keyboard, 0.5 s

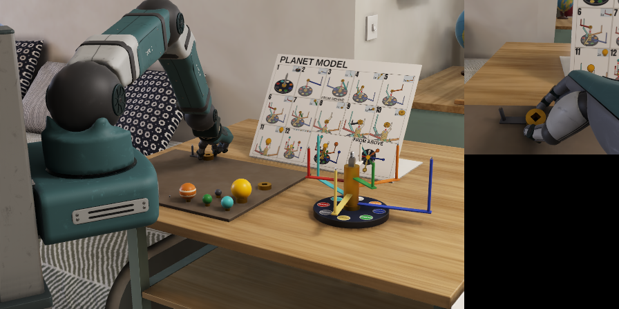R -77 530 1789, -37 78 51, 81 0 59, 17, tips 16 24 125, 15 68 126, 6 43 74. Base. Camera 1372, -1 29 96, 100 3 0

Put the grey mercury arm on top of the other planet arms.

> a1 w1 k9 q9 l8 x16 thumb 0 2 -1 index 1 -2 -1 middle 0 0 -5
